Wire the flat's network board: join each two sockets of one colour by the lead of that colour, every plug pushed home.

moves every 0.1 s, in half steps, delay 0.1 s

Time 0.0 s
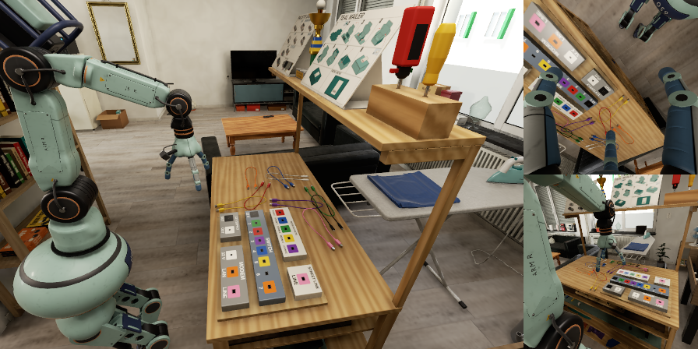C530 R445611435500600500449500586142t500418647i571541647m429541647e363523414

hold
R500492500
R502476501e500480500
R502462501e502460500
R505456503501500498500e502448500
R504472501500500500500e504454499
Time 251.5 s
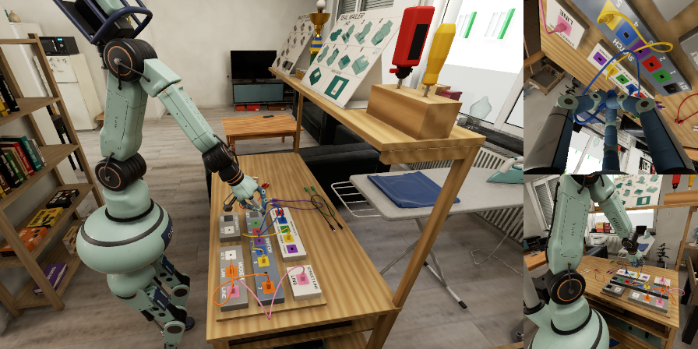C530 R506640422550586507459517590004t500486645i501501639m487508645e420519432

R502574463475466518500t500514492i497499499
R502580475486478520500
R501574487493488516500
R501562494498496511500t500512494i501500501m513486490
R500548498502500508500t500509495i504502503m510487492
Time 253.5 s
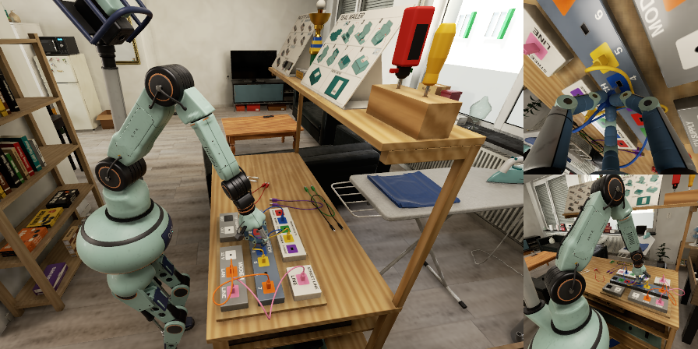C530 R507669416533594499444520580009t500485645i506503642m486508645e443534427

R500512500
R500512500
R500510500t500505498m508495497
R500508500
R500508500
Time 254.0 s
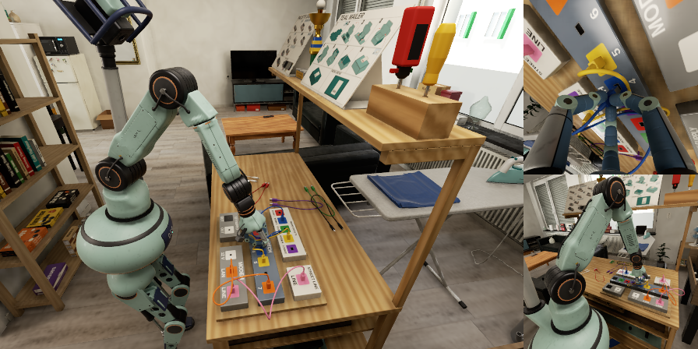C530 R507672416533595499444520581008t500485645i506503642m488509645e445536427

R500508500
R500508500
R500500500t500507497i497498499m508493495
Rt500509496i495497498m510492494
hold
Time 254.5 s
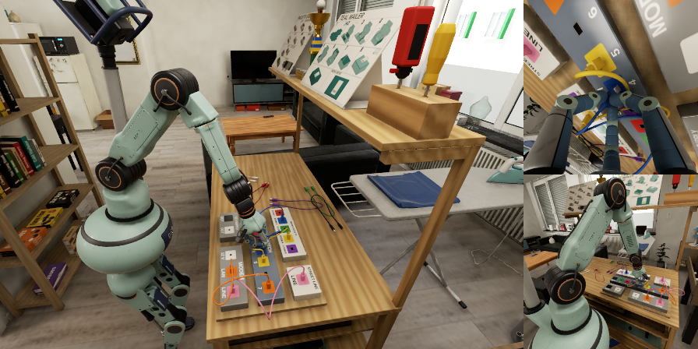C530 R507672416533594499444520581006t500486645i505502641m489510645e445536427

Rt500509496
Rm510491494
hold
Rt500510496i496498498m511490493
hold
R502500500
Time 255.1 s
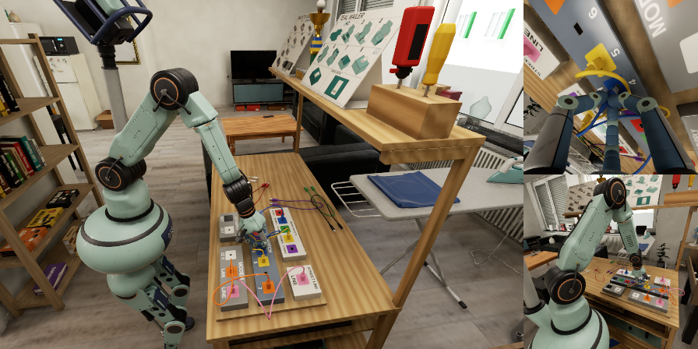C530 R507672416533594499444520581005t500487646i503502641m489510645e445536427

Ri496498498
hold
hold
hold
hold
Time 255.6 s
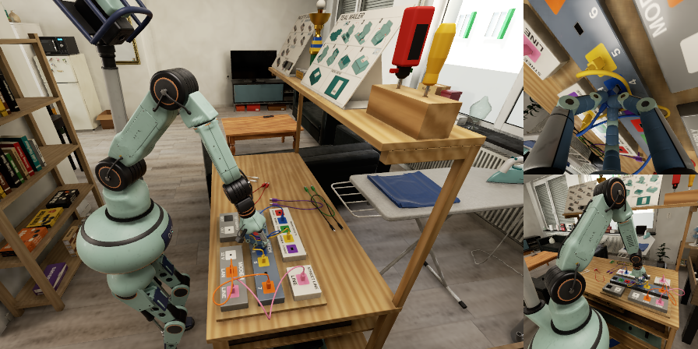C530 R507672416533595499444520581005t500487646i502502641m489510646e445536427

hold
R502502500t500514493i492495495m516487489
R500506500t500516491i490494493m519486487
R498506500499500502500t500517491i489493492m520485486
R494506499499500504500t500519489i488492491m523483483
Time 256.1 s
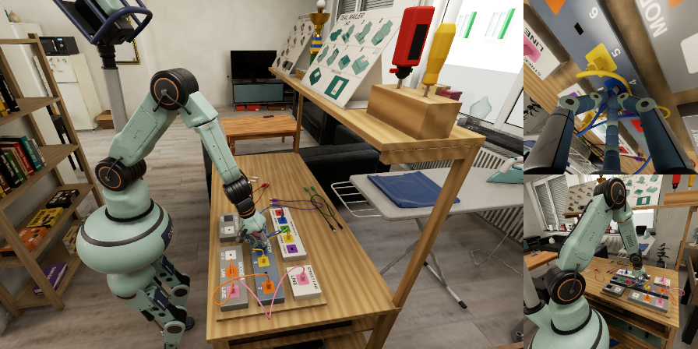C530 R507673416533595499444520581003t500487646i500501639m489510646e446536427

R489508498t500521487i487492490m526482480
R489506496501500506500t500521487i488492491m524481480
R489504496i492493493
R493504497t500515491i500498501m514485486
R496506499500500502500t500493505i524512518m487500507
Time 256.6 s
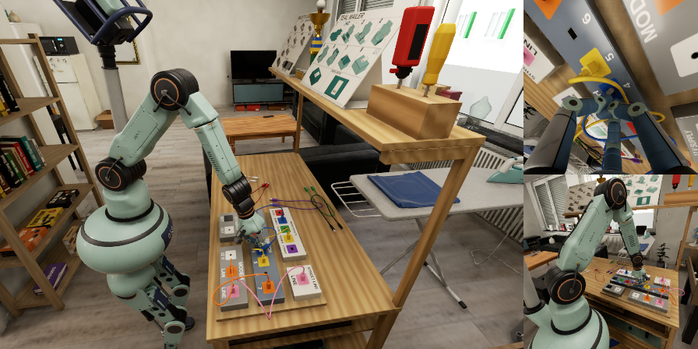C530 R504674415529596499444518581002t500495642i486493628m503506639e446536427

R502498500500500500500t500498502i515507514m495495503
Rt500509496i507503507m506489495
R500498502t500520487i495496495m521483481
hold
Ri497497498m518484483
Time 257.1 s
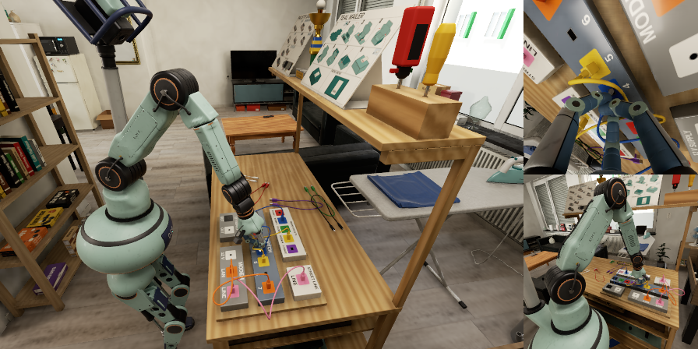C530 R504674415529596499444518581001t500496644i487494631m502506642e446536427

Rt500492503i523512516m488503505
R500498500t500497504i518508517m492497506
R500492500
R500484500t500504500
R500476500t500507497i509504507m502493498
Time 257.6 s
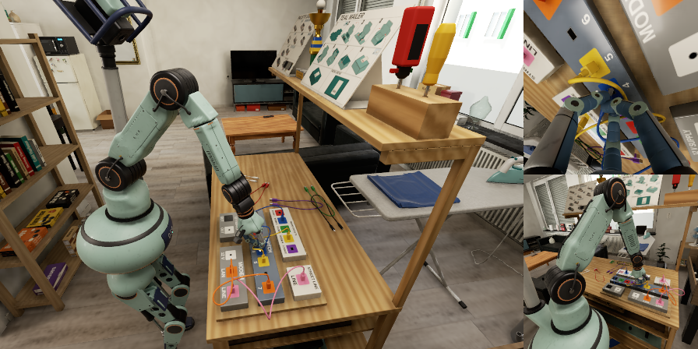C530 R504672415529596499444518581003t500490648i492497639m496509648e444535427

R500468500t500506498i511505508m501494499
R500462500t500506497i510504507m502493498
R498462500t500505497i511505507m502495498
R500462500t500499498i517508507m496498498
R500466500t500490499i525512508m489502499
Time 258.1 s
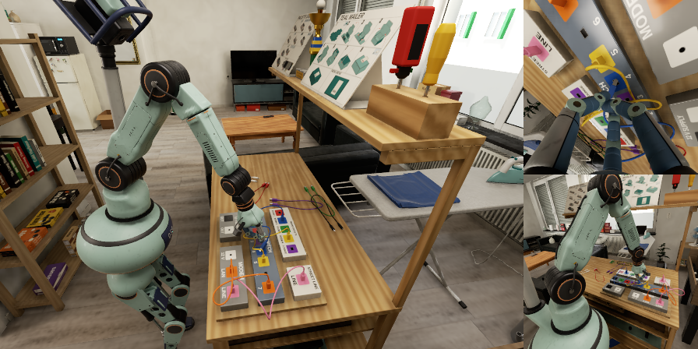C530 R504662415529596499444518581003t500490648i492498639m496510647e438530428

R500476500t500487499i528514508m486504499
R500486500i520511505
R500492500m492500500
Rm496499500
hold
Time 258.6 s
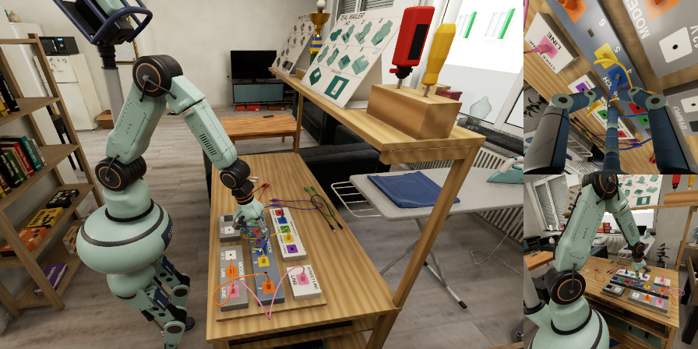C530 R504658415529596499444518581028t500477647i519511647m482512646e435528429

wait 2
R502500500
R504500501500498498500
R509498504501496496500
R514496507501494494500
R520494508498492490500
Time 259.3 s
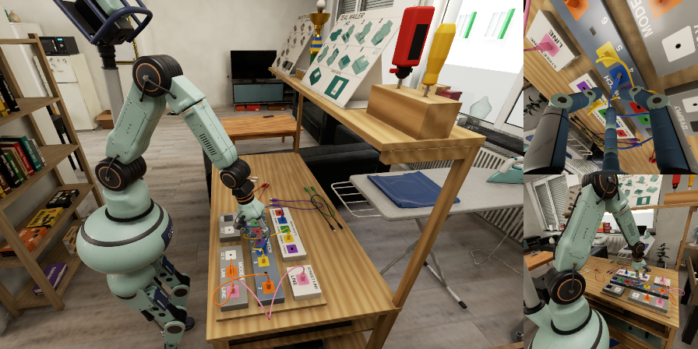C530 R506658416531595500442519579029t500477647i519511647m481512646e435528429

R524494507497490488500
R526492504495490487500
R527490500492490485500
R526490498491490486500
R527490494487490489500
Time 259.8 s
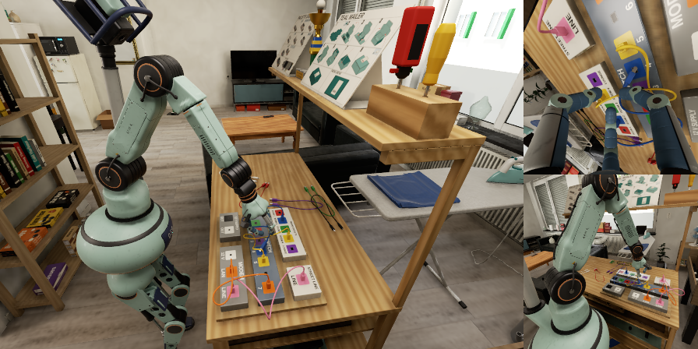C530 R513656417542591499438530573029t500477647i519511647m481512646e436528430

R526488490483490490500
R522488489481492490500
R516488488480492492500
R509492486479492499500
R503494485478494503500e502500508
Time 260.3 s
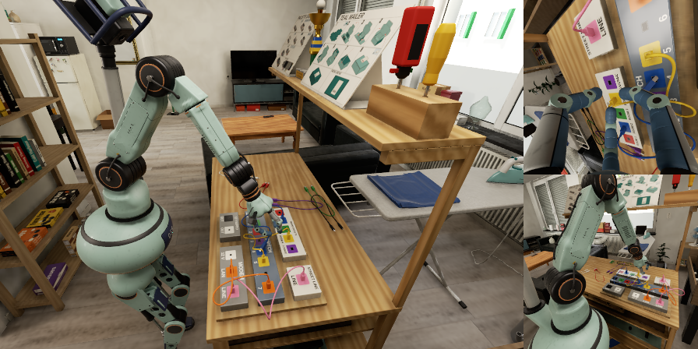C530 R518653414550586488435546561029t500477647i519511647m481512646e437528431

R502494489479494509500
R484506493479492515500
R477482499481492515500
R479504507488492519500
R482512510492492520500
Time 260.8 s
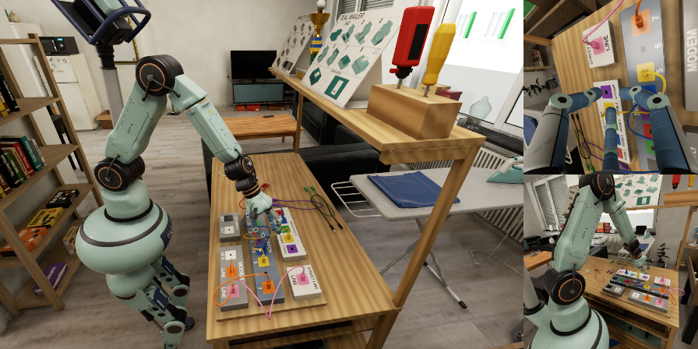C530 R515652412542587476427549549029t500477647i519511647m481512646e436528434

R475510514494492520500
R471508517498490517500
R476508520500490516500
R482508519501492514500
R485506516503494512500
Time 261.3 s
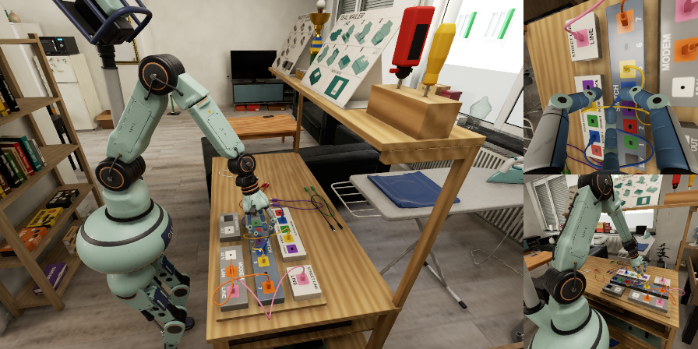C530 R509655416530592476417537541029t500477647i519511647m481512646e436528436

R489504513502496508500
R492502508501498506500
R497502503
hold
hold
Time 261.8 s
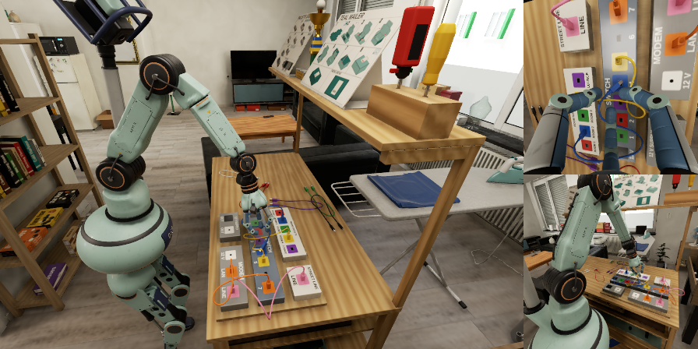C530 R506656418525594478414532539029t500477647i519511647m481512646e436528436

hold
R504502501496496509500t500502499i498499499m501499499
R509506502492490518500t500507497i493496497m507496497
R511510504492486528500t500504499i496498499m503498499
R511512504494486534500t500507497i491495496m508495496
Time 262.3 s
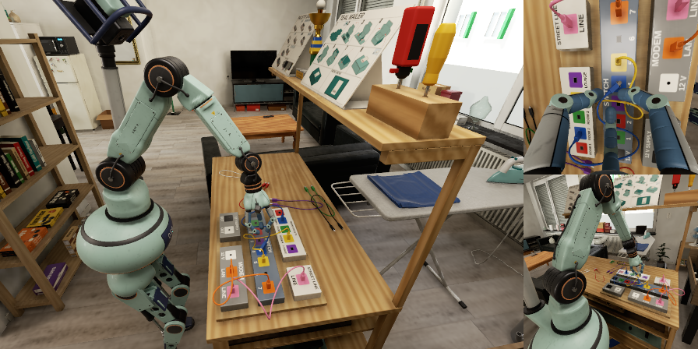C530 R508657418515596475408523532020t500482645i515509645m485509645e440531437

R511512504498486537500t500497502i503502502m497501502
R509512502505486538500t500496502
R509510502508490533500m495503503
R506508501508492525500
R504508501506494517500
